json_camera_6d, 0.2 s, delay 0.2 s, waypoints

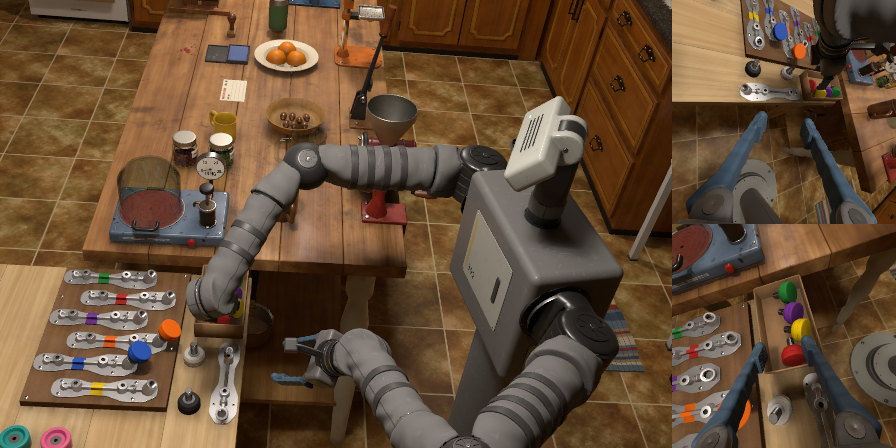R -270 183 1790, -10 16 98, 98 17 7, 54. L -97 272 1560, -58 18 79, 30 -86 42, 53. Camera 1346, 9 -76 -65
{"right": {"position": [-0.270, 0.183, 1.790], "rotation": [0.151, -0.972, 0.177, 0.983, 0.167, 0.074], "gripper": 0.054}, "left": {"position": [-0.097, 0.272, 1.560], "rotation": [-0.757, -0.483, -0.441, 0.302, -0.856, 0.419], "gripper": 0.053}}

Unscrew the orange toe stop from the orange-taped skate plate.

{"right": {"position": [-0.288, 0.179, 1.754], "rotation": [0.761, -0.453, 0.464, 0.559, 0.822, -0.113], "gripper": 0.054}, "left": {"position": [-0.096, 0.273, 1.561], "rotation": [-0.762, -0.482, -0.432, 0.306, -0.856, 0.417], "gripper": 0.053}}
